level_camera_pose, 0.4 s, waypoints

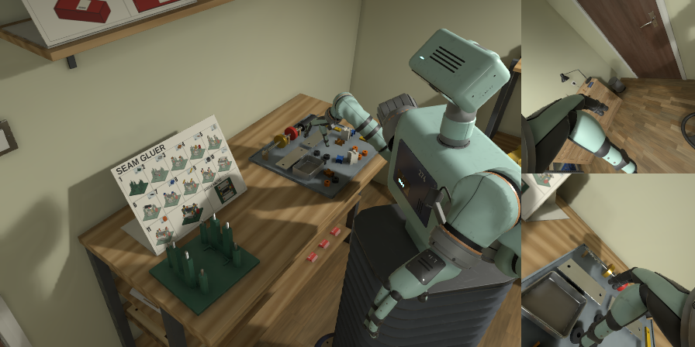R 210 866 1336, 0 100 0, -74 0 67, 81, tips 13 -10 103, 18 89 104, 3 90 105. L 193 517 351, 0 100 0, 87 0 49, 81, tips 13 10 103, 18 -89 104, 3 -90 105. Base. Camera 992, 0 61 79, 100 0 0
R552716584500600500426500567081t500500500i500500500m500500500 L548629338500600500587500549081t500500500i500500500m500500500 B500500500

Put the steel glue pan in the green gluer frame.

R552716584500600500426500568081 B503507541
